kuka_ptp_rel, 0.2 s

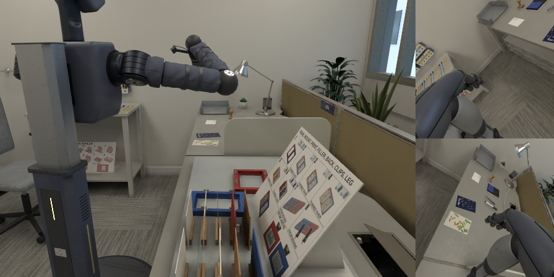R joints 62 63 -39 116 -116 91 -140, 524 -314 368, 0 0 -100, 100 0 0, 96, tips 15 -12 123, 21 106 124, 4 106 125, -13 107 122, -28 104 102. L joints 70 33 -53 103 46 -98 51, 594 144 339, 0 0 -100, -100 0 0, 96, tips 15 12 123, 21 -106 124, 4 -106 125, -13 -107 122, -28 -104 102. Torso joints 726. Base. Camera -899 -730 541, 93 24 -29, 25 -97 -1

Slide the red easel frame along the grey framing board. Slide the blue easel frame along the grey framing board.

R: PTP_REL {A1 0.00, A2 -0.03, A3 -0.02, A4 -0.07, A5 -0.02, A6 -0.01, A7 -0.04}
L: PTP_REL {A1 -0.01, A2 -0.12, A3 -0.07, A4 -0.12, A5 -0.08, A6 0.04, A7 0.02}
SET_base({forward 0.1, left 0.0, turn_left -5.74})
